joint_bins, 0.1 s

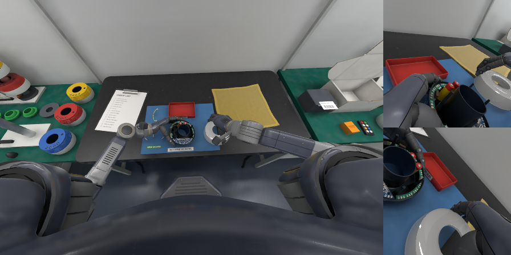R joints 73 63 -122 125 19 -56 52, 375 -141 795, 3 1 -100, 93 37 4, 96, tips 15 -22 118, 21 114 120, 4 115 121, -13 112 119, -28 107 101. L joints 91 30 -109 97 86 -52 -4, 385 50 787, -28 -77 -57, -94 35 0, 96, tips 16 22 119, 21 -118 117, 3 -114 121, -13 -111 119, -28 -108 99. Torso joints 528. Base. Head -3 62. Camera 97 -4 1370, 47 -2 -88, -5 -100 0

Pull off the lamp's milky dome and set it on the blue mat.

128 125 124 124 124 131 129 255 128 128 128 128 128 128 128 128 128 128 128 128 128 128 128 126 130 127 130 120 130 132 255 128 128 128 128 128 128 128 128 128 128 128 128 128 128 128 129 128 128 128 128 128
